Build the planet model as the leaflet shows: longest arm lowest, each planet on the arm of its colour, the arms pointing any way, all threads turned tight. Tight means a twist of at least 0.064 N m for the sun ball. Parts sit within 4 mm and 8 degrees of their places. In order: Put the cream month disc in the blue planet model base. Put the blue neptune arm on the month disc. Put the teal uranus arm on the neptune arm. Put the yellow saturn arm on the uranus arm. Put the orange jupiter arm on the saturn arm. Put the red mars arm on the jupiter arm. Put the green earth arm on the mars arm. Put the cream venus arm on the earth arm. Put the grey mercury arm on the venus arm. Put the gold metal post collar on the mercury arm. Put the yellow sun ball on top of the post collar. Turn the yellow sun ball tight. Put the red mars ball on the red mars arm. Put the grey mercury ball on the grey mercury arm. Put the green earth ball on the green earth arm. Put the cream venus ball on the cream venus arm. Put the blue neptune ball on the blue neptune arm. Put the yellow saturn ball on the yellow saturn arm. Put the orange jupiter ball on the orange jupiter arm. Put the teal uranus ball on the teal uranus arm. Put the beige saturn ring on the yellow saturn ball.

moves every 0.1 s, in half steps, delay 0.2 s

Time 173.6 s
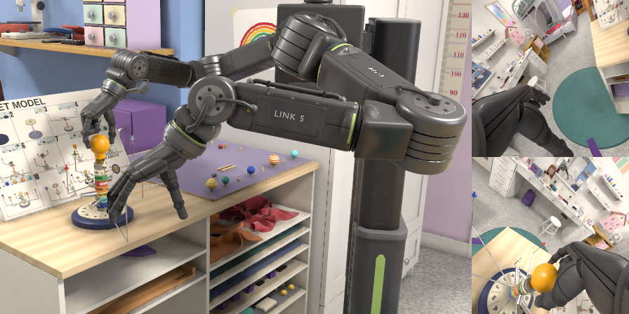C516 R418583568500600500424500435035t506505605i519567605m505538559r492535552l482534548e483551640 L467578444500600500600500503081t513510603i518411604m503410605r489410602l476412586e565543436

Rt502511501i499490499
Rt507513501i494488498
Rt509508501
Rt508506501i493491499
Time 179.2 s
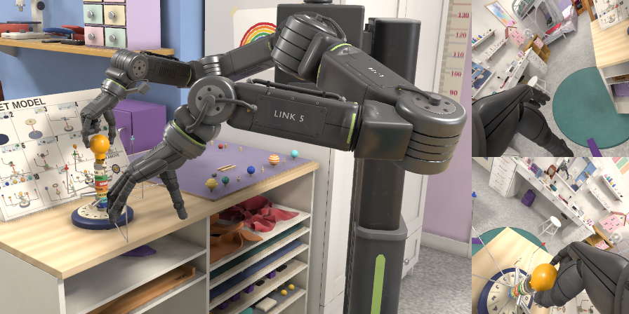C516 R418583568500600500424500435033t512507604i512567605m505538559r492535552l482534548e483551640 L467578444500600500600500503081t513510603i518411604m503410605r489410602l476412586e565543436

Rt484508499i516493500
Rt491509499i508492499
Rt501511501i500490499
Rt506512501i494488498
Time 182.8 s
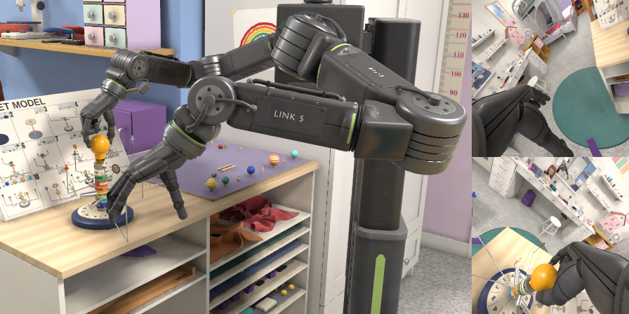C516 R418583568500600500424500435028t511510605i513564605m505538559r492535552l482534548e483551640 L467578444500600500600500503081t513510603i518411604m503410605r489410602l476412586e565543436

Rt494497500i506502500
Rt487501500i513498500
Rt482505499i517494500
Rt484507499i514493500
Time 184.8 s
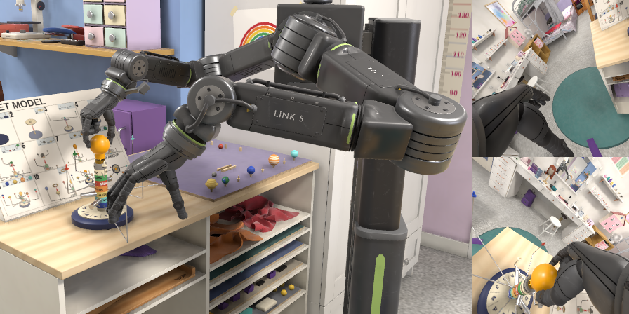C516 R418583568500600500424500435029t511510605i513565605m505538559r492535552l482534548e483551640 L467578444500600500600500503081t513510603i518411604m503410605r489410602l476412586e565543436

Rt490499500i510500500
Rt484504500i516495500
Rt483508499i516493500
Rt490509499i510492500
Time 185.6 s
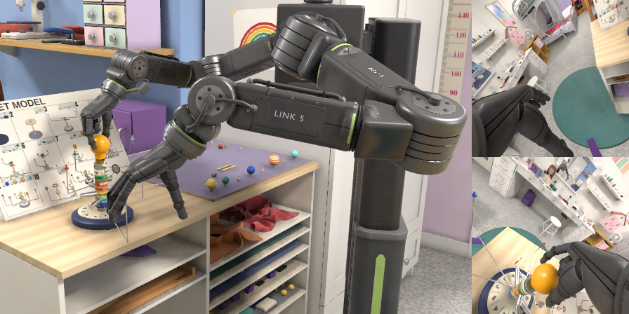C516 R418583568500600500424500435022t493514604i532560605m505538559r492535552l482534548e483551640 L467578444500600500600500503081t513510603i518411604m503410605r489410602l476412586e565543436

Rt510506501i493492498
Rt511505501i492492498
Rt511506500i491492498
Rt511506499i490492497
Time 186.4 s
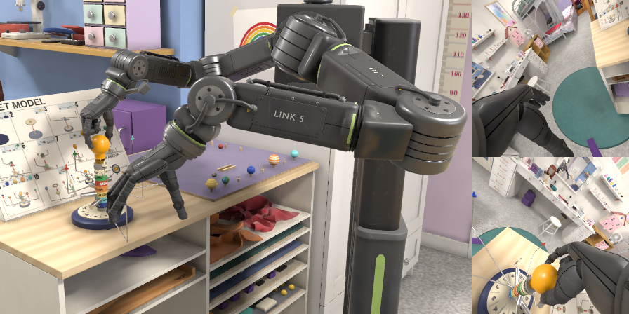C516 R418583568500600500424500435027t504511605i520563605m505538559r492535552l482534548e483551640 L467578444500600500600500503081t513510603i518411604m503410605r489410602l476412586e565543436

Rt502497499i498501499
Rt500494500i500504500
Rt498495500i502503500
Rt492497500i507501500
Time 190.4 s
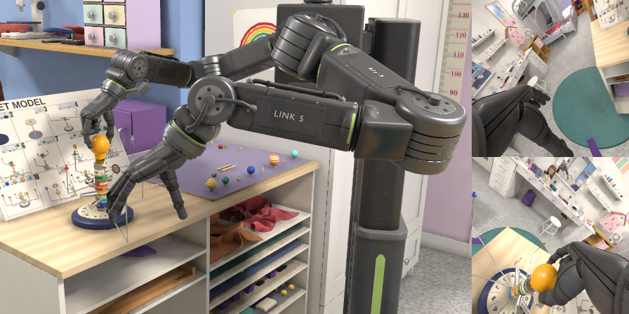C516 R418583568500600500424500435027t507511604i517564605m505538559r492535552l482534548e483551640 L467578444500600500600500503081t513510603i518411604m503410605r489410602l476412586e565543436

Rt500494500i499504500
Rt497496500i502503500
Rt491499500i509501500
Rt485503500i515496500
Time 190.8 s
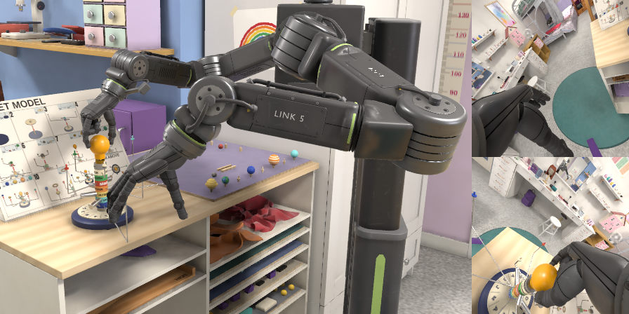C516 R418583568500600500424500435034t511506604i512567605m505538559r492535552l482534548e483551640 L467578444500600500600500503081t513510603i518411604m503410605r489410602l476412586e565543436

Rt483507499i517493500
Rt488508499i511492500
Rt497510500i503491499
Rt504512501i496489498
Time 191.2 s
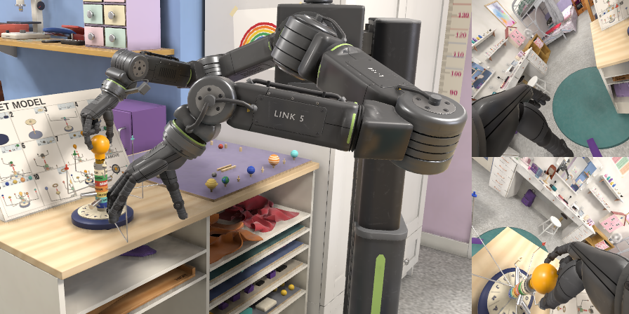C516 R418583568500600500424500435031t497507605i527565605m505538559r492535552l482534548e483551640 L467578444500600500600500503081t513510603i518411604m503410605r489410602l476412586e565543436

Rt508512501i494488498
Rt509507501i494491498
Ri493492499
Rt510505500i492493498
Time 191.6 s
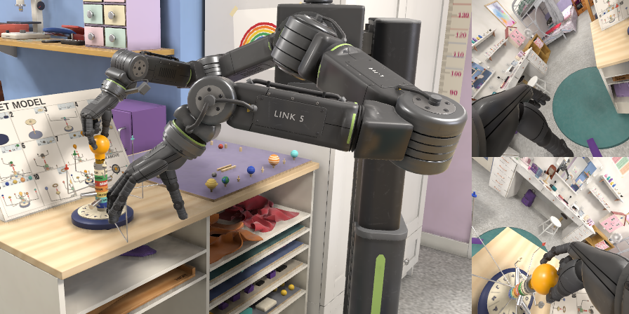C516 R418583568500600500424500435018t494517604i530557605m505538559r492535552l482534548e483551640 L467578444500600500600500503081t513510603i518411604m503410605r489410602l476412586e565543436

Rt511505500i492493498
Rt511506499i491492497
Rt512507499i491492498
Rt512508499i491491498
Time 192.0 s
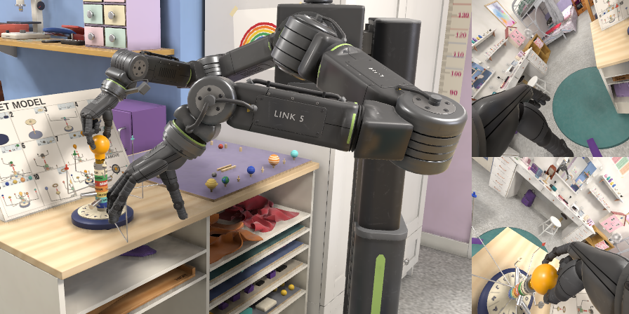C516 R418583568500600500424500435023t499514604i526561605m505538559r492535552l482534548e483551640 L467578444500600500600500503081t513510603i518411604m503410605r489410602l476412586e565543436

Rt511509499i493490498
Ri495489498
Rt503498500i497501500
Rt501495500i499503500
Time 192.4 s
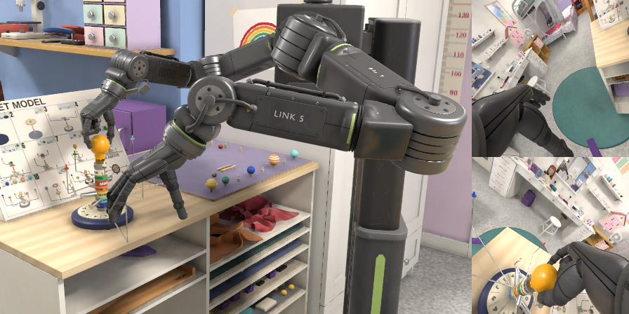C516 R418583568500600500424500435028t509510604i515564605m505538559r492535552l482534548e483551640 L467578444500600500600500503081t513510603i518411604m503410605r489410602l476412586e565543436

Rt499495500i501504500
Rt494497500i506502500
Rt487501500i513498500
Rt482506499i516494500
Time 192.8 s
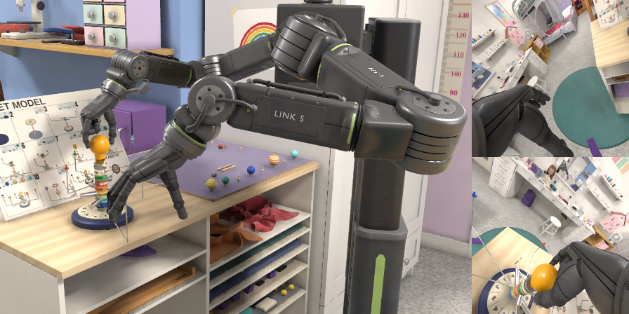C516 R418583568500600500424500435034t512506604i513567605m505538559r492535552l482534548e483551640 L467578444500600500600500503081t513510603i518411604m503410605r489410602l476412586e565543436

Rt484508499i514493500
Rt493509499i506492499
Rt502511501i499490499
Rt507513501i494488498
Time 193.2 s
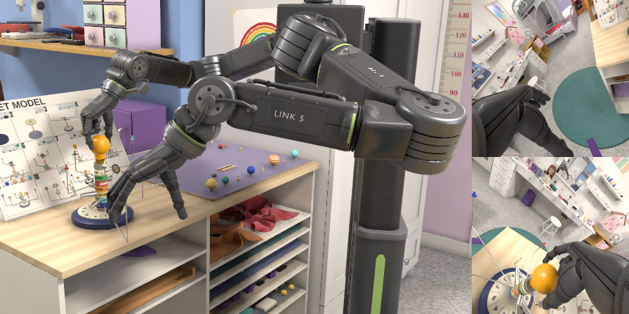C516 R418583568500600500424500435029t494509604i529563605m505538559r492535552l482534548e483551640 L467578444500600500600500503081t513510603i518411604m503410605r489410602l476412586e565543436

Rt509508501
Rt509506501i494491498
Rt510505501i493492498
Rt510506500i491492498
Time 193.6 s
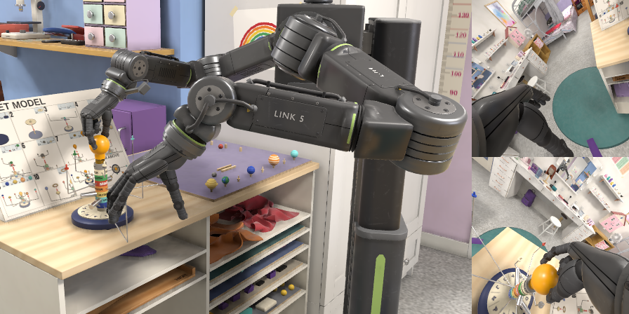C516 R418583568500600500424500435018t494517604i530558605m505538559r492535552l482534548e483551640 L467578444500600500600500503081t513510603i518411604m503410605r489410602l476412586e565543436

Rt511506500i490492498
Rt512507499i491492497
R503500503t512508499i491491498
Rt511509499i492490498
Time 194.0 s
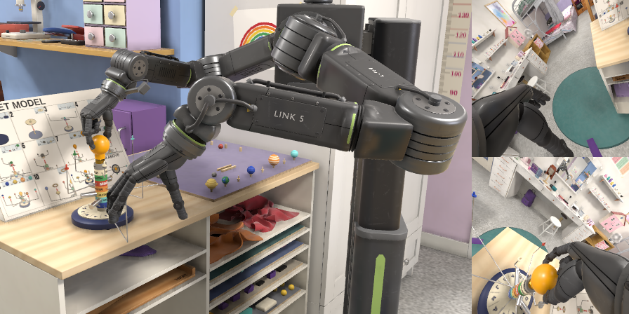C516 R418583568500600500424500435024t500513604i525561606m505538559r492535552l482534548e483551640 L467578444500600500600500503081t513510603i518411604m503410605r489410602l476412586e565543436

Rt509509499i494489498
Rt503498500i496499500
Rt501496500i499502500
Rt500494500i500504500
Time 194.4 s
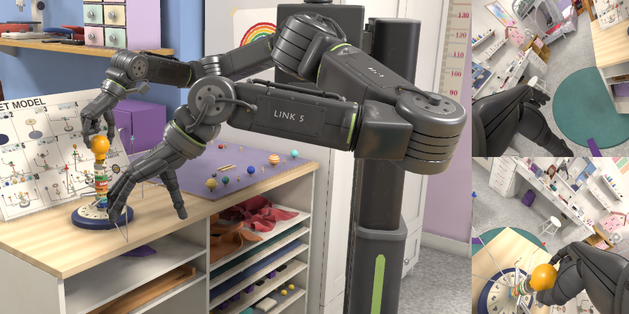C516 R418583568500600500424500435028t511511605i514565605m505538559r492535552l482534548e483551640 L467578444500600500600500503081t513510603i518411604m503410605r489410602l476412586e565543436

Rt496496500i503502500
Rt490499500i510500500
Rt483504500i516496500
Rt483507499i516493500
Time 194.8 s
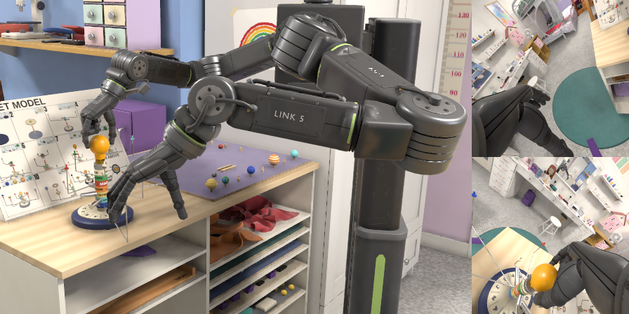C516 R418583568500600500424500435035t511506605i513568605m505538559r492535552l482534548e483551640 L467578444500600500600500503081t513510603i518411604m503410605r489410602l476412586e565543436

Rt490509499i510492500
Rt499511500i502490499
Rt505512501i495488498
Rt507512501i493488498
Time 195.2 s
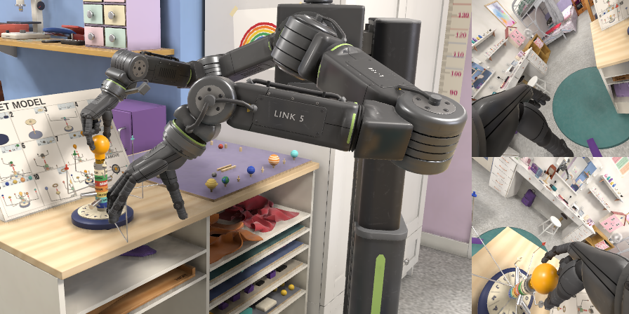C516 R418583568500600500424500435027t493511604i531562605m505538559r492535552l482534548e483551640 L467578444500600500600500503081t513510603i518411604m503410605r489410602l476412586e565543436

Rt508506501i493491498
Rt509505501i493492498
Rt510505501i492493498
Rt511505500i492493498
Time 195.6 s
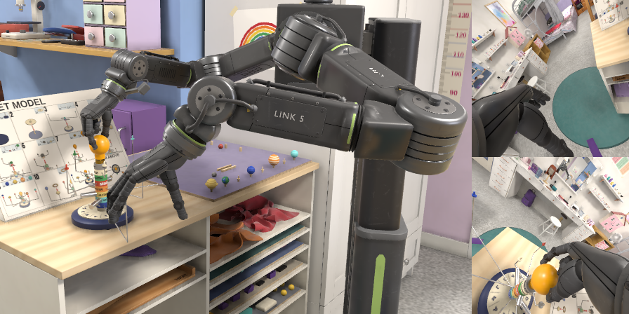C516 R418583568500600500424500435019t495517604i529558605m505538559r492535552l482534548e483551640 L467578444500600500600500503081t513510603i518411604m503410605r489410602l476412586e565543436

Rt511506499i491493497
Rt512507499i491492498
Rt511508499i492491498
Rt510509499i494490498
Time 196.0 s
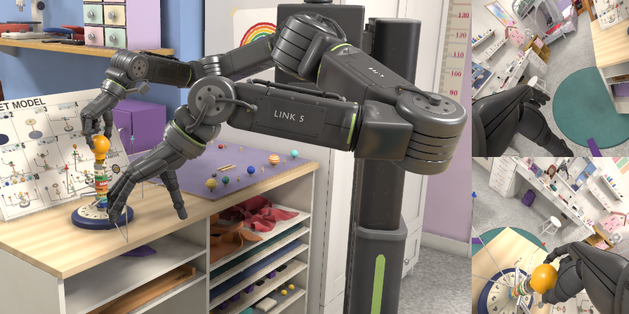C516 R418583568500600500424500435025t503513605i522562605m505538559r492535552l482534548e483551640 L467578444500600500600500503081t513510603i518411604m503410605r489410602l476412586e565543436

Ri495489498
Rt502497500i497501500
Rt500494499i499504500
Rt498494499i502504500
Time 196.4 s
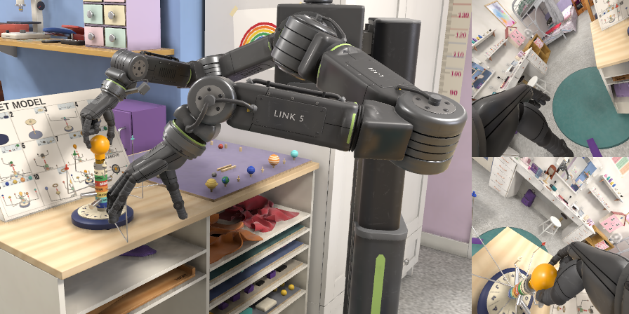C516 R418583568500600500424500435028t512511605i512564605m505538559r492535552l482534548e483551640 L467578444500600500600500503081t513510603i518411604m503410605r489410602l476412586e565543436

Rt492497500i508502500
Rt485502500i514498500
Rt482506500i517494500
Rt486508499i512492500
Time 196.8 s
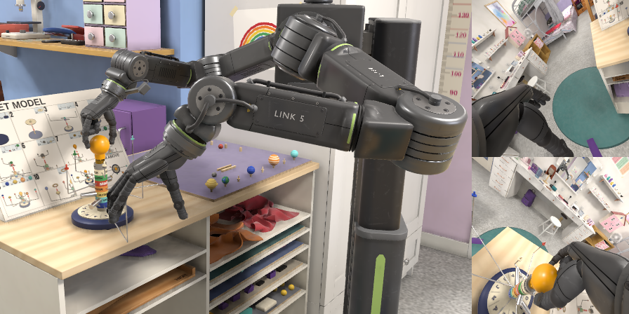C516 R418583568500600500424500435035t510505604i515568605m505538559r492535552l482534548e483551640 L467578444500600500600500503081t513510603i518411604m503410605r489410602l476412586e565543436

Rt495509500i505491499
Rt503512501i497489499
Rt508513501i494488498
Rt509508501i494491498
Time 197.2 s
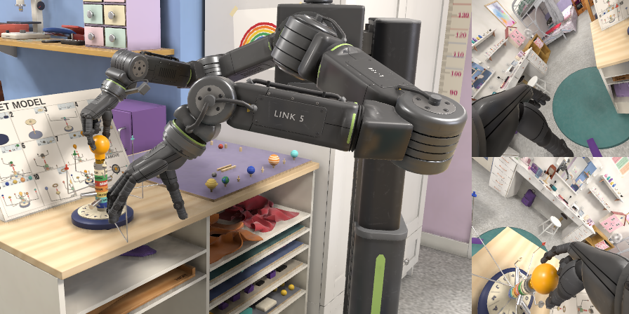C516 R418583568500600500424500435024t492512604i531560605m505538559r492535552l482534548e483551640 L467578444500600500600500503081t513510603i518411604m503410605r489410602l476412586e565543436

Ri494492498
Rt509505500i492493498
Rt510505500i491493498
Rt511505500i491493498
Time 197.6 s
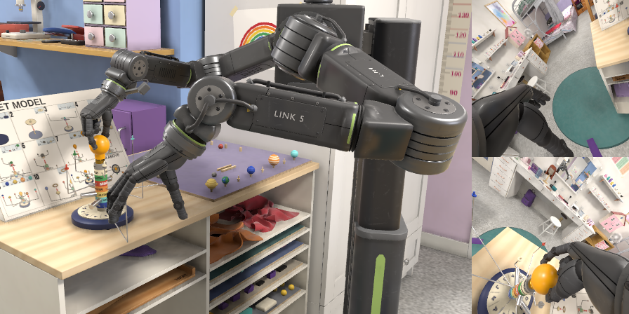C516 R418583568500600500424500435018t496517604i530558605m505538559r492535552l482534548e483551640 L467578444500600500600500503081t513510603i518411604m503410605r489410602l476412586e565543436

Rt512506499i491492497
Rt512507499i492491498
Rt511508499i493491498
Ri495490498
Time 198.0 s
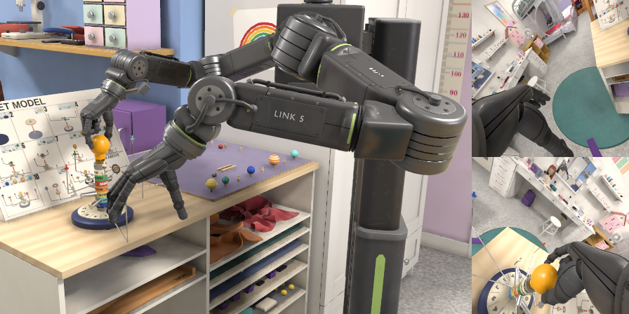C516 R418583568500600500424500435025t503512605i521562605m505538559r492535552l482534548e483551640 L467578444500600500600500503081t513510603i518411604m503410605r489410602l476412586e565543436

Rt503498500i496500500
Rt501495500i498503500
Rt500495500i500504500
Rt495496500i504503500
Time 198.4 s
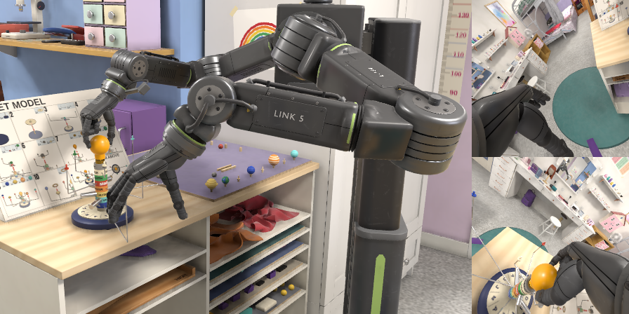C516 R418583568500600500424500435029t512510605i513564605m505538559r492535552l482534548e483551640 L467578444500600500600500503081t513510603i518411604m503410605r489410602l476412586e565543436

Rt488500500i511500500
Rt483505499i517495500
Rt484508499i516493500
Rt491509499i508492499
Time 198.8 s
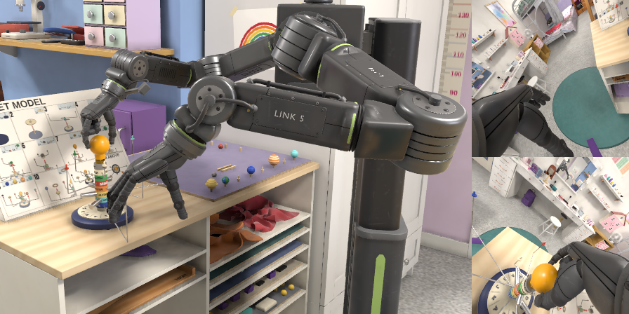C516 R418583568500600500424500435035t507505605i517568605m505538559r492535552l482534548e483551640 L467578444500600500600500503081t513510603i518411604m503410605r489410602l476412586e565543436

Rt500511501i500490499
Rt506512501i494488498
Rt510509502i494490499
Rt509506501i494491499
